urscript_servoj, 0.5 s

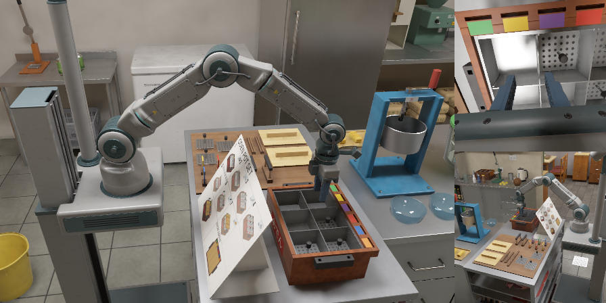R joints 10 47 -4 78 4 56 -14, 657 -135 148, 0 0 -100, -2 -100 0, 42. Torso joints 605. Base. Camera 228 -1004 859, 13 84 -52, 99 -15 1
servoj([0.1755, 0.8165, -0.0765, 1.3576, 0.0652, 0.9696, -0.2466])
rq_move(158)
set_torso([0.605])
set_base([0.000, 0.000, 0.0000])

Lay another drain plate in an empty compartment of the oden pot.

servoj([-0.0213, 0.6981, -0.0726, 1.5803, 0.0605, 0.8679, -0.0553])
set_base([0.000, 0.000, -0.0001])
